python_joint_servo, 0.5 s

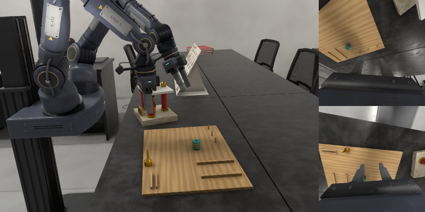R joints -5 21 -11 114 -23 46 -2, 404 -254 165, 0 0 -100, -23 97 0, 42. L joints -34 50 2 83 -36 37 31, 547 -104 201, 39 -19 -90, 45 89 1, 46. Torso joints 504. Base. Camera 472 -1220 483, -3 95 -31, 100 1 -6
right.servo_j([-0.093, 0.366, -0.184, 1.989, -0.395, 0.798, -0.034])
right.gripper.move(0.042)
left.servo_j([-0.587, 0.878, 0.039, 1.451, -0.633, 0.648, 0.544])
left.gripper.move(0.046)
torso.move(0.504)
base.move(0.000, 0.000, 0.000)

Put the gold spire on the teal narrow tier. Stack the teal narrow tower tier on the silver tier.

right.servo_j([0.284, 0.454, -0.147, 1.902, -0.412, 0.684, -0.720])
left.servo_j([-0.664, 1.201, 0.143, 0.993, -0.596, 0.793, 0.384])
